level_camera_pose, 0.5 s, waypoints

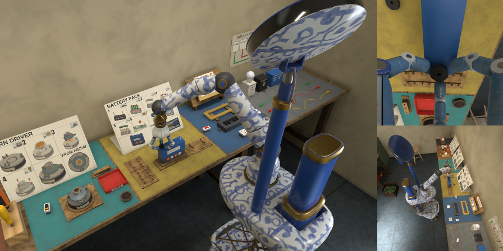R -142 1016 1100, -2 100 0, 15 0 -99, 34, tips 0 -25 133, 22 12 133, -22 12 133. Base. Camera 1138, 0 62 78, 100 0 0
R465754525498600500515500401034t500500500i500500500m500500500 B500500500

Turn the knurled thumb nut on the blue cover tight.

R464754525498600500579501439034
